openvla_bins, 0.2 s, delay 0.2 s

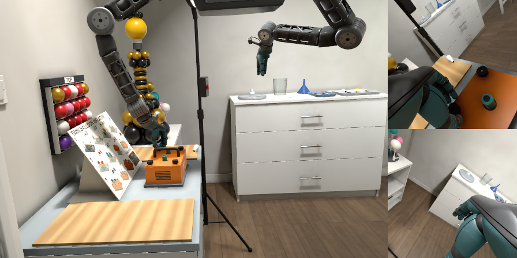R 345 -286 1566, 5 97 22, 7 -22 97, 96, tips 15 -12 123, 21 106 124, 4 106 125, -13 107 122. L -154 81 1375, 6 98 21, -47 21 -86, 31, tips 15 -24 124, 23 -70 125, 6 -69 125, -10 -40 65. Base. Camera 476, -6 -97 -22

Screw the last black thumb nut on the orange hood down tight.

128 128 128 128 128 128 255 128 128 128 128 128 128 128 128 128 128 128 128 128 129 128 123 44 110 81 128 128 128 128 128 128 128 128 128 128 128 128 128 128 128
